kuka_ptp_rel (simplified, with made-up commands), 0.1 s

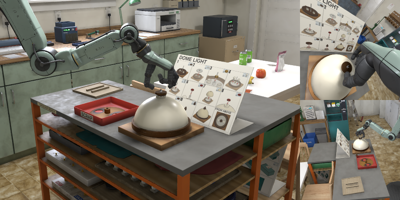R joints 18 15 99 2 -77 -3, 653 -158 194, 1 0 -100, 97 -26 1, 35, tips 21 19 134, 21 93 135, 8 53 90, -13 49 80. Torso joints 836. Base. Camera 148 -1456 606, 32 90 -31, 94 -33 -1

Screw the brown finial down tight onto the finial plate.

PTP_REL {A1 0.01, A2 0.44, A3 0.95, A4 0.00, A5 -1.39, A6 0.04}
GRIP(34.8)
